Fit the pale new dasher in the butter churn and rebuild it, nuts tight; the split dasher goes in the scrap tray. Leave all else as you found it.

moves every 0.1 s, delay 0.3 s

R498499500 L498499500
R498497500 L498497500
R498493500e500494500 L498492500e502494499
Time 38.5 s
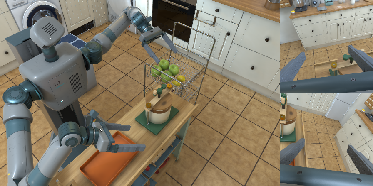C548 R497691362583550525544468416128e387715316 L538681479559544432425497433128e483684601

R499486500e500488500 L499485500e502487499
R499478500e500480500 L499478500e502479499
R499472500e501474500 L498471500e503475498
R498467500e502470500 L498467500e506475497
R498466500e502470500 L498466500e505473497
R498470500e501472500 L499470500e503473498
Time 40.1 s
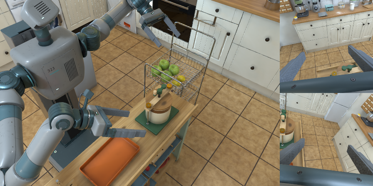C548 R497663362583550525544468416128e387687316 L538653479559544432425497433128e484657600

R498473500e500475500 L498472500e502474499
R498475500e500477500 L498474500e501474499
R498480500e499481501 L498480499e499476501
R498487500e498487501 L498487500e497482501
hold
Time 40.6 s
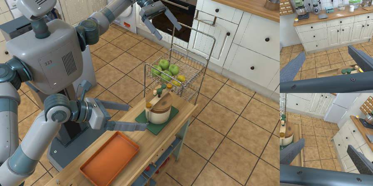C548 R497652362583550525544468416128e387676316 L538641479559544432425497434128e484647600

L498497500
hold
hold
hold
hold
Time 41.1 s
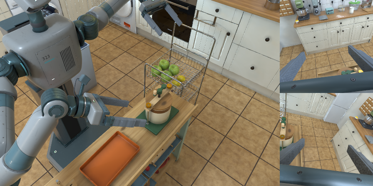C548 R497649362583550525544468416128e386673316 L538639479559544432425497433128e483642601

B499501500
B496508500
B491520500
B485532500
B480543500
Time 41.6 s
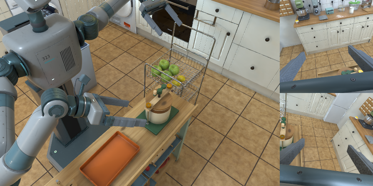C548 R497649363583550525544468416128e387673317 L538638480559544432425498433128e483642602

B476551500
B473556499
B472558499
B473558499
B474555500
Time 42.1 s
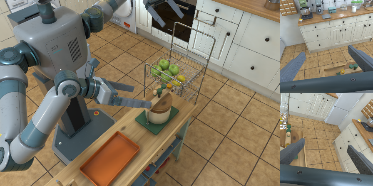C548 R503648387583550525544468416128e393673341 L545638504559544432425497433128e489642626

B477548500
B481540500
B487529500
B492517500
hold
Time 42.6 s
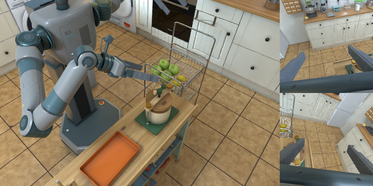C548 R511648418583550524544468416128e400673370 L553639535559544432425497434128e498642654

hold
hold
hold
hold
hold
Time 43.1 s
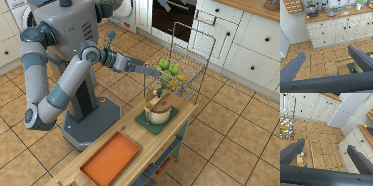C548 R512649419583550525544468416128e401673374 L553638535559544432425497434128e499642658

hold
hold
hold
hold
hold
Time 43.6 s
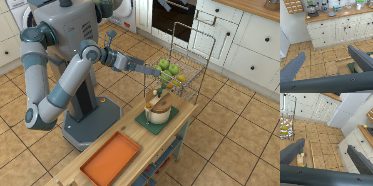C548 R512649420583550525544468416128e401673374 L554638537559544432425497434128e498642659

hold
R492503510506496498460 L508506496495495502460
R485507520513492495460 L518513490490491504460
R473509532522487492460 L526519476482490506460
R464505538530484488461 L526519462475494507468
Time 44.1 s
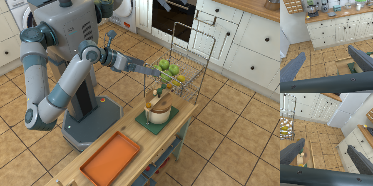C548 R512649421583550526545469416119e401673374 L554639537559543432426496433107e498642659

R453495539536483484500 L516514446469503507500
R445484534541484481500 L501510435467513506500
R439470523544487479500 L483507430469523505500
R438460509545491479500e461580544 L468507430473531504500
R442454491545496480500 L456511435479535503500
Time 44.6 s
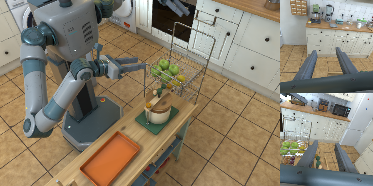C548 R497650435580519557559494419050e387698379 L563646521558525423430466437056e506645654

R448453477544501481500 L451514443485536502500
R460460467539504485500 L452518453491533501500
R471469464532506489500 L457519463495528500500
R479476463527507492500 L462520470498524498500
R485482462524508494500 L462524470501524497500
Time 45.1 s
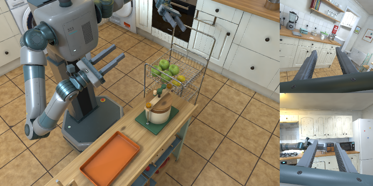C548 R476633432575462554565524428050e373725396 L549650495517501401415450485056e519651645

R490487460523510497500 L458532467504527494500
R494493458522511499500e474498498 L454541463508530492500
R497498458520511501500e482501502 L453548460511530489500e541497442
R499503458519511502500e506517517 L457552460514529486500
R503508457518513505500e529529532 L463555460517527483500
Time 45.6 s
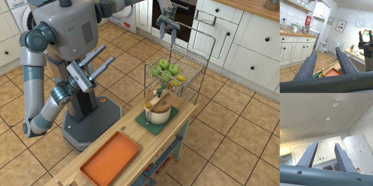C548 R470626416577443528558545432050e363729400 L532661481480502402413454517056e531655631

R508516453519515508500 L470557459520525480500
R512526447520517512500 L477557457523524476500
R516538444519518517500 L487555456525521471500
R518550445518519522500 L499550454527518467500
R518559450515519527500e527505512 L510540456527514464500e502423394
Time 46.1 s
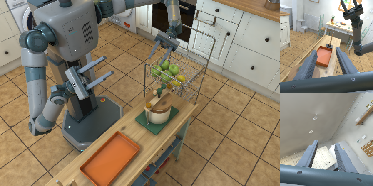C548 R473631398584446498541566437050e373739411 L518684464449532420415468542056e547648602

R517567457512518531500e516498500 L519527460525509464500
R514572463509515535500e505491487 L523515467520506467500
R510576471506513538500e498485478 L521506475515503473500
R505577477503510541500 L516501484510501481500
R498578483499507545500 L509499492
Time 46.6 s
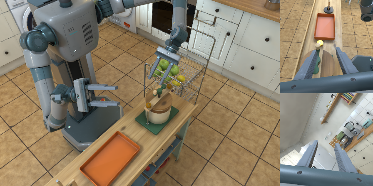C548 R481655378593482468498585447050e383742416 L522700447461577450415491552056e548621562

R489575486497504547500
R479570489495501550500 L501499500
R469562490494498550500e485452450
R460552491493496550500e475435441
R454541491494494548500e469423439
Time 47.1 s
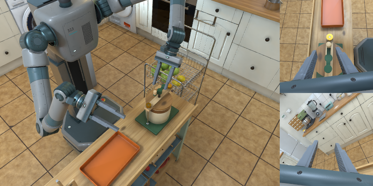C548 R480686370583538458444566449050e378731402 L526701442474587457415500552056e543611551

R451529491494493544500e470418444
R454518491496494537500e477427457
R462510493498495529500e484442470
R473505495499496520500e491459481
R485502499e496477490
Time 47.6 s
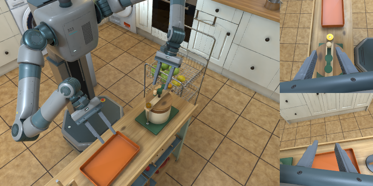C548 R463703367547577457422515440050e367703380 L526701442474587457415500552056e543611551

R493500500
hold
hold
R500499502500500500500
hold
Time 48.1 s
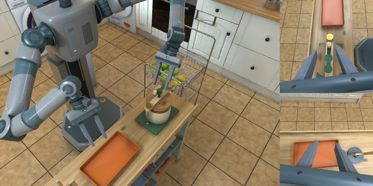C548 R456705365535584458422500437050e363693375 L526701442474587457415500552056e543611551

hold
L499499502
hold
hold
L499499502
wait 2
L500509504
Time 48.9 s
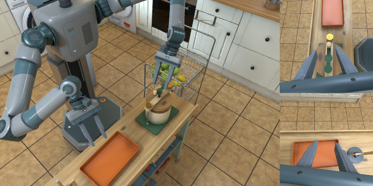C548 R457705365535584458422500437050e364693375 L526701443474587457415500552056e543611551

L500520506
L500530507
L500533506500499500500e508522496
L500531504e509526496
L500528503
L500518501
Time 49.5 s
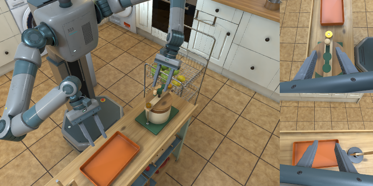C548 R457705365535584458422500437050e364693375 L526709444474587457414500552056e545615551

L500509501
hold
L499500501500500500460
L499499502500500500460
L500499501500500500460
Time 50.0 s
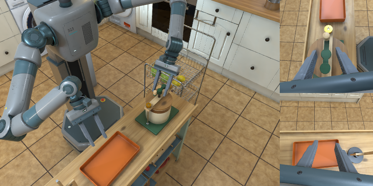C548 R457705365535584458422500437050e363693375 L526716444474587457414500551056e547621551

L500499501500500500473
hold
hold
L499487501
L498475501
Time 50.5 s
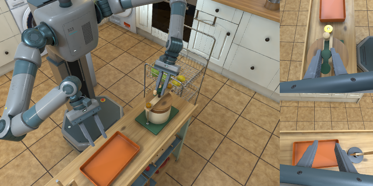C548 R457705365535584458422500437050e363693375 L526716444474587457414500551027e547621550

L495463499500498499500
R499498501 L488461497501496499500
L477468493502492499500
L465479488502488500500e482468478
L454494483503483499500e473461461
L448507480503480499500e460453444
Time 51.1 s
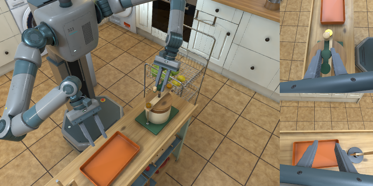C548 R457705365535584458422500437050e363692375 L524706444476587457413500549027e544612551

L449516481502481499500e448449433
L455520484502482500500e440453430
L462522488501484500500e436461432
L470521491501486500500e439473438
L475521494501488500500e455488451
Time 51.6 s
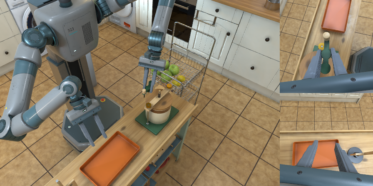C548 R456705365535584458422500437050e364692375 L504707435489589456403500525027e527593529

L478521496501489500500e483508468
L480521496500489500500e510526482
L480524495499488500500e528542488
L476533492499485500500e538566484
L470544489499481499500e538586475
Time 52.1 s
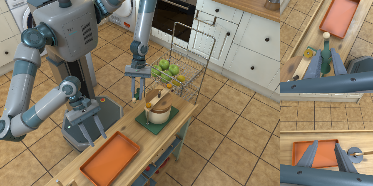C548 R456705365535584458422500437050e364693375 L493717432497590457400500507027e512588511

L470554488498477499500e526593465
L473559488496476499500e509590459
L477562491496476499500e496585458
L481564494495477499500e490581462
L487564497496478499500e488578469
